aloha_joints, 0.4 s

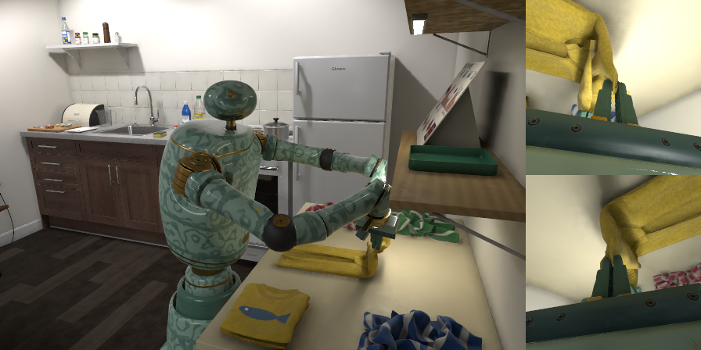R joints 83 22 -62 76 114 -100 -1, 606 -57 871, 1 45 -90, -98 18 8, 3. L joints 88 25 -73 83 105 -88 4, 616 53 872, 18 -38 -91, 96 25 8, 7. Torso joints 220. Base. Camera 633 -1154 1392, -32 91 -27, 95 33 -2
[1.536, 0.441, -1.271, 1.452, 1.831, -1.535, 0.067, 0.07, 1.443, 0.388, -1.084, 1.326, 1.997, -1.751, -0.011, 0.03, 0.220, 0.000, 0.000, 0.000]

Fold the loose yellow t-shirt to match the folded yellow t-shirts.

[1.568, 0.539, -1.278, 1.717, 1.880, -1.583, 0.167, 0.07, 1.456, 0.503, -1.103, 1.636, 2.038, -1.779, 0.115, 0.01, 0.220, 0.000, 0.000, 0.000]
